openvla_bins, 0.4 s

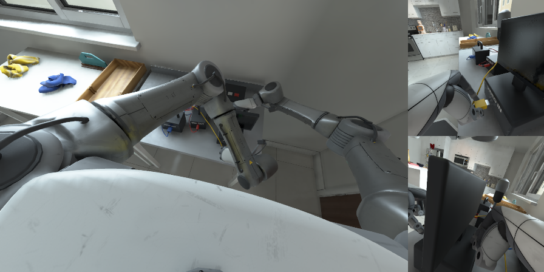R 153 -74 729, -29 70 65, -95 -24 -18, 0, tips 22 47 87, 19 50 134, 6 47 80, -11 44 71. L 121 69 690, 8 -3 100, 98 16 -8, 7, tips 16 -34 134, 17 -65 136, 7 -48 68, -11 -47 60. Base. Head 15 62. Camera 692, 0 -47 -88

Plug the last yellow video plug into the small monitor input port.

128 128 128 128 128 128 0 128 128 128 128 129 128 128 128 128 128 128 128 130 125 130 128 129 127 0 128 128 128 128 128 128 128 128 128 128 128 128 128 128 128 128 128
